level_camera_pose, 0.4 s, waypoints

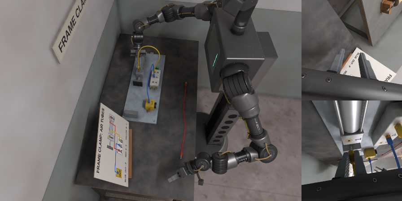R -87 1274 1089, 1 70 -72, 100 0 1, 13. L 120 1251 278, -70 66 -26, -56 -74 -38, 34. Base. Camera 1389, 0 85 53, 100 0 0
R478819522501570428600500501013 L530813320430566474444426462034 B500500500

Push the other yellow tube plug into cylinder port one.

R478821522501570428600500501000
